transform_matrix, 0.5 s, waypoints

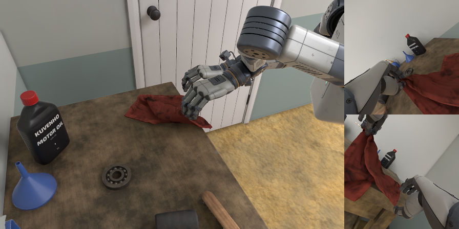R 490 -72 33, 56 32 -76, 66 38 65, 46, tips 15 16 124, 21 77 125, 4 77 126, -12 78 122, -28 80 109. L 448 152 132, 34 33 -88, -69 -54 -47, 3, tips 15 -47 122, 21 -65 125, 4 -65 124, -13 -63 121, -28 -64 109. Camera 346 736 661, 20 -71 -67, -96 -27 0
right matrix: -0.492 0.664 0.563 0.490 0.871 0.377 0.316 -0.072 -0.002 0.645 -0.764 0.033; gripper: 0.046; thumb: 0.015 0.016 0.124; index: 0.021 0.077 0.125; middle: 0.004 0.077 0.126; ring: -0.012 0.078 0.122; little: -0.028 0.080 0.109
left matrix: 0.633 -0.693 0.344 0.448 -0.773 -0.544 0.327 0.152 -0.040 -0.473 -0.880 0.132; gripper: 0.003; thumb: 0.015 -0.047 0.122; index: 0.021 -0.065 0.125; middle: 0.004 -0.065 0.124; ring: -0.013 -0.063 0.121; little: -0.028 -0.064 0.109

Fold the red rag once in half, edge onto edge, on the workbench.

right matrix: -0.492 0.666 0.561 0.490 0.871 0.377 0.315 -0.069 -0.002 0.643 -0.766 0.018; thumb: 0.015 0.016 0.125; middle: 0.004 0.078 0.126
left matrix: 0.633 -0.693 0.344 0.448 -0.773 -0.544 0.327 0.152 -0.040 -0.473 -0.880 0.131; gripper: 0.000; thumb: 0.018 -0.063 0.114; index: 0.020 -0.055 0.122; middle: 0.004 -0.062 0.123
